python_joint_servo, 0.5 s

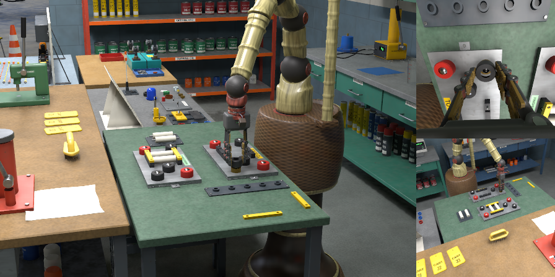R joints -40 11 38 96 0 35 133, 423 325 63, -1 -1 -100, 100 -5 -1, 46. Torso joints 248. Base. Camera 1176 2330 832, -29 -91 -31, -95 31 0
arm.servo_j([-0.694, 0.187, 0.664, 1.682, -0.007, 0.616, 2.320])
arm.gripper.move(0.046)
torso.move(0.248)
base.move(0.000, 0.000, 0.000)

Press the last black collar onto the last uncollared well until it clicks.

arm.servo_j([-0.692, 0.190, 0.668, 1.682, -0.006, 0.608, 2.319])
arm.gripper.move(0.036)
